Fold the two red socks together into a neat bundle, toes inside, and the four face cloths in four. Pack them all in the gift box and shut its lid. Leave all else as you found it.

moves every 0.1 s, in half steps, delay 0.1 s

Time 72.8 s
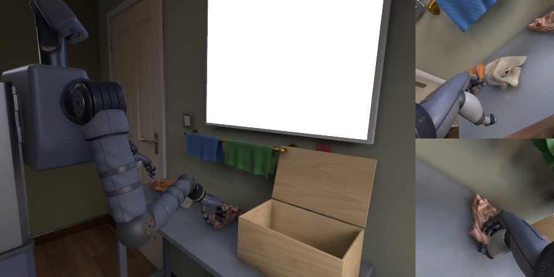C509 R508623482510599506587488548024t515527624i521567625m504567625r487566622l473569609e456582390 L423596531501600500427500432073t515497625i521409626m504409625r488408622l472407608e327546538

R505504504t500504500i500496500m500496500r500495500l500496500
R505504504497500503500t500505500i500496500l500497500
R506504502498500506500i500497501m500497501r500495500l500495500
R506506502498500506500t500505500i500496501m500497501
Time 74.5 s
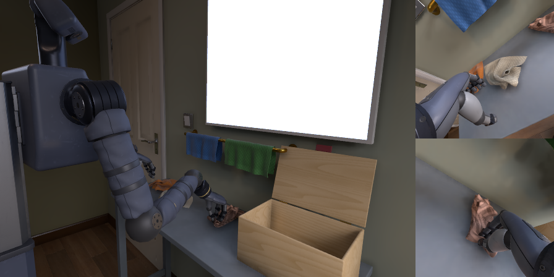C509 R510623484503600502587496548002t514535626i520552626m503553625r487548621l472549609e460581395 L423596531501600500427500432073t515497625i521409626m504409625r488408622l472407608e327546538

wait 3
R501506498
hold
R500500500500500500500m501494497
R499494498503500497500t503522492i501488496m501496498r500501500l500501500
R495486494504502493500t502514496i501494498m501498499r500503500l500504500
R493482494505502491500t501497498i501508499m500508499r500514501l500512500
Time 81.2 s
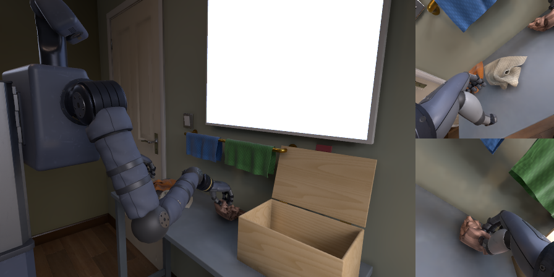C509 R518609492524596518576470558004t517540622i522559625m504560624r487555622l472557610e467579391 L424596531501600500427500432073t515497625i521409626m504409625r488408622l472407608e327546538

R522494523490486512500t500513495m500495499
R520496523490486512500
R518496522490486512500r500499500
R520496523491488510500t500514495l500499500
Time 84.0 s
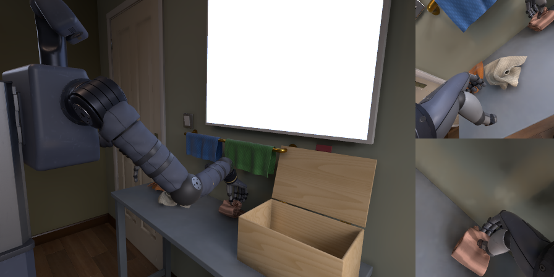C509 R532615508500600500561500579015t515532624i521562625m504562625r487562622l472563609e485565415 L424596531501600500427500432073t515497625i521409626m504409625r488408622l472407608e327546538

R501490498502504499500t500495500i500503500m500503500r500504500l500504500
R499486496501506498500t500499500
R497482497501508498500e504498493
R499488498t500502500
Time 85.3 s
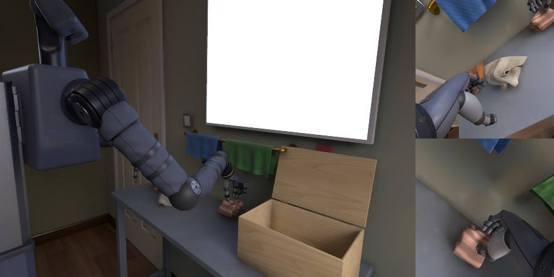C509 R528607504501600502568498573034t515522624i521571625m504572625r487571622l472574609e485567410 L424596531501600500427500432073t515497625i521409626m504409625r488408622l472407608e327546538

R475502472498502499500t501497500i500503500m500503500r500503500l500503500
R475506472500502500500
R474508474500502500500t500497500i500503500m500503500r500503500l500503500
R481512480
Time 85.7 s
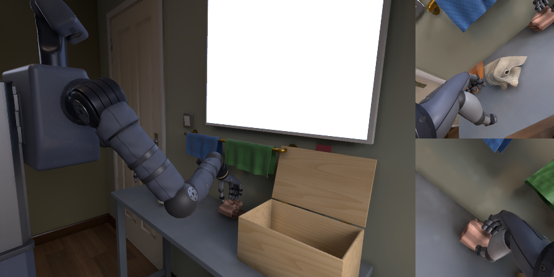C509 R522608497501600502570498572041t515519624i521575625m504575625r487575622l472577609e483570402 L424596531501600500427500432073t515497625i521409626m504409625r488408622l472407608e327546538

R489514488t500497500i500502500m500502500r500503500l500502500
R495518494
R495522496500500500500t500497500i500503500m500503500r500503500l500503500
R497520497
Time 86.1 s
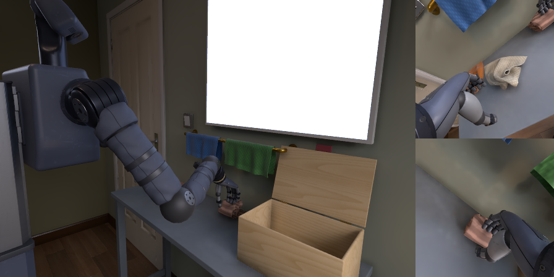C509 R521611496501600502570498572045t515517624i521577625m504577625r487578622l472579610e482571400 L424596531501600500427500432073t515497625i521409626m504409625r488408622l472407608e327546538

R500512500t500496500i500504500m500504500r500503500l500504500
R501506502
R503502505t500496500i500503500m500503500r500504500l500503500
R507502506t500497500i500503500m500503500r500504500l500503500
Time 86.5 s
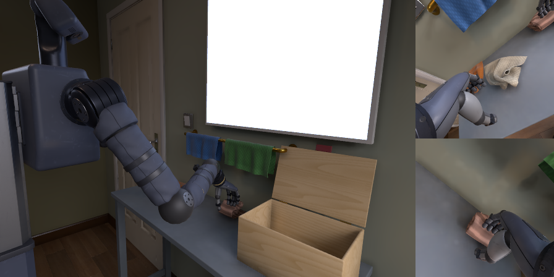C509 R520614496501600502570498572053t515513624i521581625m504581625r487581622l472583610e481571400 L424596531501600500427500432073t515497625i521409626m504409625r488408622l472407608e327546538

R508502509t500497500i500503500m500503500r500504500l500503500
R507502511t500496500i500504500m500504500r500504500l501504500
R507502511
R508502509t500495500i500505500m500505500r500505500l501502499
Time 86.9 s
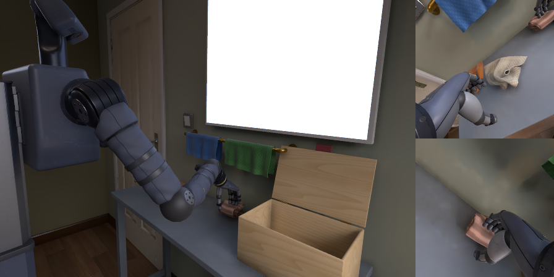C509 R522614498501600502570498572061t515509624i521585625m504585625r487586622l472588609e481571402 L424596531501600500427500432073t515497625i521409626m504409625r488408622l472407608e327546538

R508500509t500497500i500503500m500503500r500502500l500502499
R508500509t500494500i500506500m500506500r500505500l500505498
R508502507t500497500i500503500m500503500r500502500l500501500
R507502506t500494500i500506500m501506500r500506500l500503499
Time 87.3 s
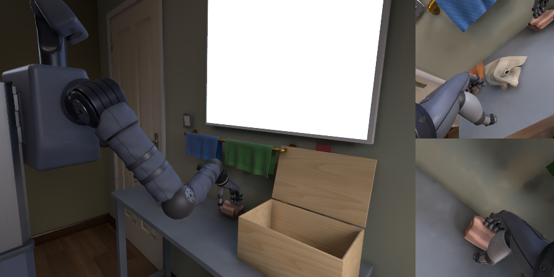C509 R524615500501600502570498572071t515504624i521590625m503590625r487590622l473592608e482570404 L424596531501600500427500432073t515497625i521409626m504409625r488408622l472407608e327546538

R506500508t500497500i500503500m501503500r500503500l500502499
R506500508t500494500i499506500m500506500r500506500l499506497
R506500508t500497500i499503500m500503500r500503500l500504499
R507502506t500494500i500505500m500506500r501506500l500506498
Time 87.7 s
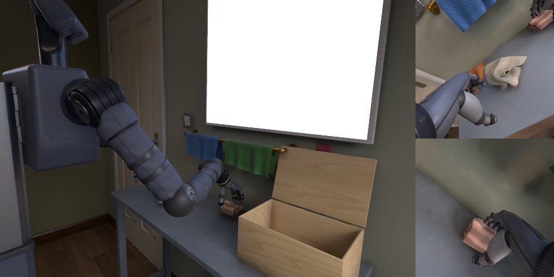C509 R525615501501600502570498572083t515498624i521596625m504596625r487596622l472596606e482570406 L424596531501600500427500432073t515497625i521409626m504409625r488408622l472407608e327546538

R507500506t500497500m500503500r501503500l500503499
R506500508t501494500i500505500m500506500r500506500l500504498
R506500508
R505500504
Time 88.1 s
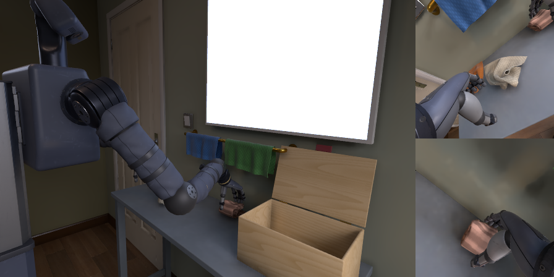C509 R527615503501600502570498572095t515492624i521602625m504601625r488602622l472601604e482569408 L424596531501600500427500432073t515497625i521409626m504409625r488408622l472407608e327546538

hold
hold
hold
R500504500501500498500t500498499i500502499m500502500r500502500l500502499
R502510501t500497499i500503499m500503500r500503500
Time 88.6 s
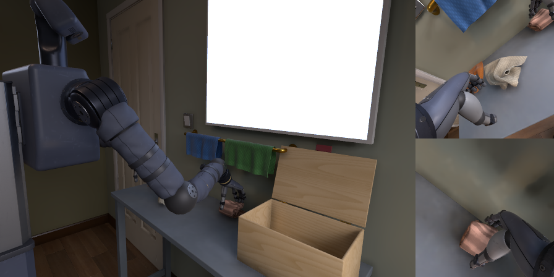C509 R528615503502600502570497572096t515490624i521603625m504603625r487604622l472603603e482569409 L424596531501600500427500432073t515497625i521409626m504409625r488408622l472407608e327546538

R502514501m500503500l500502499
R502516501
R499518502
R499520502
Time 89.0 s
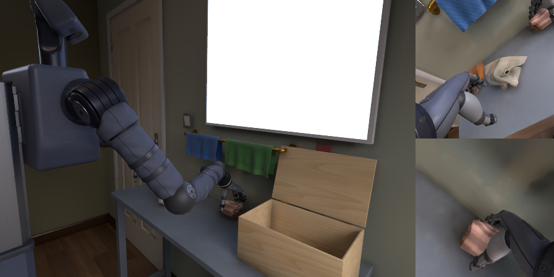C509 R528618504502600502570497572096t515487623i521605624m504606625r487606622l472604602e482569409 L424596531501600500427500432073t515497625i521409626m504409625r488408622l472407608e327546538

R500518500
R500516500
R500514500
R500512500
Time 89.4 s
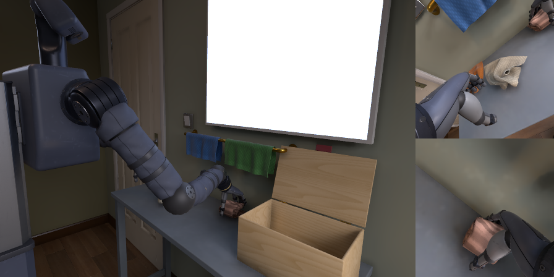C509 R528622504502600502570497572096t515487623i521606624m504606625r487606622l472604602e481570410 L424596531501600500427500432073t515497625i521409626m504409625r488408622l472407608e327546538

hold
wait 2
Rt500503501i500498501m500497500r500498500l500498501
hold
Rt500506502i500499500m500501500r500495500l500496502
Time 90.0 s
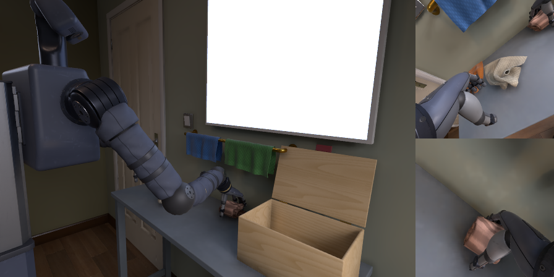C509 R528624504502600502570497572096t515488623i521605624m504606625r487606622l472604603e481570410 L424596531501600500427500432073t515497625i521409626m504409625r488408622l472407608e327546538

Rt500510502i500497501m500499500r500495500l500497502
Rt500504501i500496501m500497500r500498500l500501500
Ri500495501m500495500r500498500l500500501
Ri500497500m500495500l500498501
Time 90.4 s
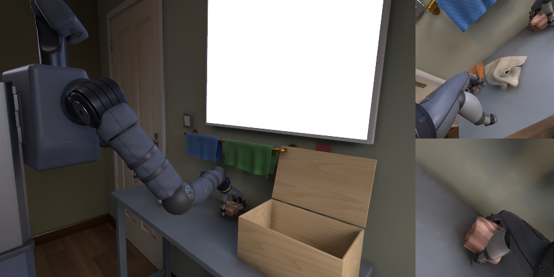C509 R528624504502600502570497572091t515497625i521602626m504603625r487601622l472601604e481570410 L424596531501600500427500432073t515497625i521409626m504409625r488408622l472407608e327546538

Rt500502500m499500500r500496500l500496502
Rt500508501i500498501m500499500r500496500
Rt500511501i500496501m500499500l500497501
hold
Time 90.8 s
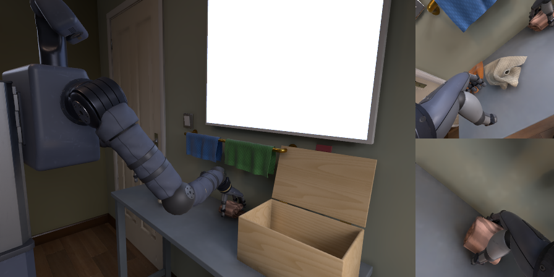C509 R528624504502600502570497572086t515498625i521598626m504600625r487597622l472598606e481570410 L424596531501600500427500432073t515497625i521409626m504409625r488408622l472407608e327546538

Rm500498500r500499500
Rt500503500i500498500m500498500r500498500l500499501
Rm500498500
Rt500502500i500498500m500498500r500498500
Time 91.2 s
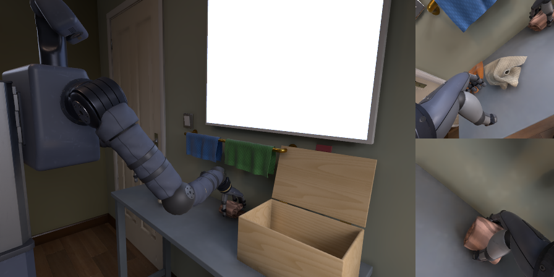C509 R528624504502600502570497572075t515506626i521594627m504598625r487596622l472596606e481570410 L424596531501600500427500432073t515497625i521409626m504409625r488408622l472407608e327546538

Rt500502500m500498500r500498500l501498501
hold
Rt500502499i500499499r500498500
Rm500499500
Rt500503499i500498499m500498500r500498500l500498501
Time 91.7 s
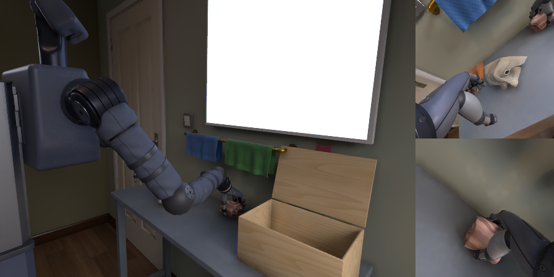C509 R528624504502600502570497572069t516509626i521591626m504596625r487592622l473594607e481570410 L424596531501600500427500432073t515497625i521409626m504409625r488408622l472407608e327546538

Rt500505500i500496500m500495500r500496500l500496501
Rt500506500i500495500m500494500r500495500l500495502
Rt500506499i500495500m500494500r500495500l500495501
Rt500505499i500495500m500495500r500495500l500496500
Rt500506499i500494500m500494500r500494500l500495500
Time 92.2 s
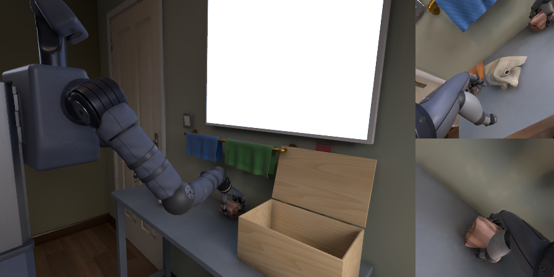C509 R528624504502600502570497572058t516514625i521586626m504590625r488587622l473589609e481570410 L424596531501600500427500432073t515497625i521409626m504409625r488408622l472407608e327546538

Rt500503500m500495500r500494500l500495500
Rt500501500m500495500r500494500l500495500
Ri500497500m500496500r500495500l500495500
Rr500496500l500496500
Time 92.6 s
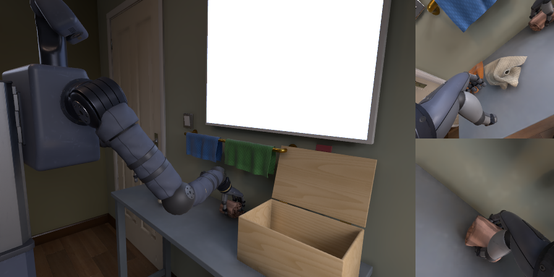C509 R528623504502600502570497572049t516518624i521581626m504584625r488580622l473582609e481570410 L424596531501600500427500432073t515497625i521409626m504409625r488408622l472407608e327546538

Rm500498500r500497500l500497500
Rm500498500r500497500
Rl500498500
hold
Ri500498500m500499500r500499500
Rt499501500r500499500l500499500
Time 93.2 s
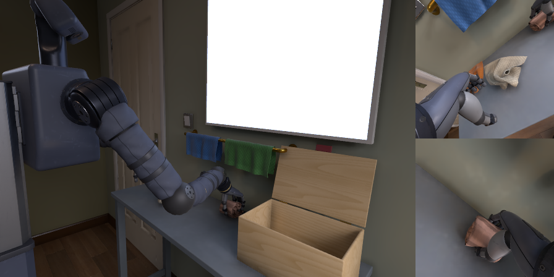C509 R528623504502600502570497572047t516518624i520579626m504580625r488575622l472576609e481570410 L424596531501600500427500432073t515497625i521409626m504409625r488408622l472407608e327546538

R497490497
R492476491m500499500r500499500l500499500
R489466488r500499500
R487462486m500499500r500499500l500499500
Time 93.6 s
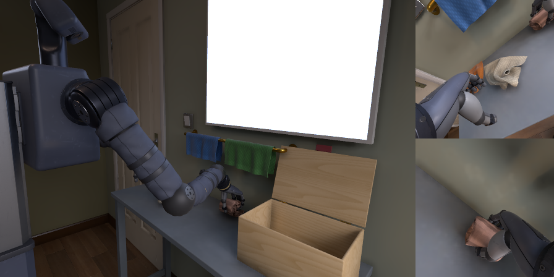C509 R527620503502600502570497571045t515518624i520577626m504579625r488574622l472576609e481570409 L424596531501600500427500432073t515497625i521409626m504409625r488408622l472407608e327546538

R485460481m500499500r500499500
R484460477l500499500
R484458470t500501500r500499500
R483456459
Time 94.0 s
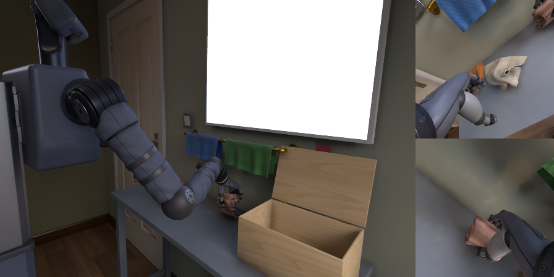C509 R524611498502600502570497572045t515518624i520577626m504579625r488573622l472575609e481570403 L424596531501600500427500432073t515497625i521409626m504409625r488408622l472407608e327546538

R484456456i501499500m500499500e514490454
R487456450l500499500
R492454450
R498452451498500501500t500501500r500499500
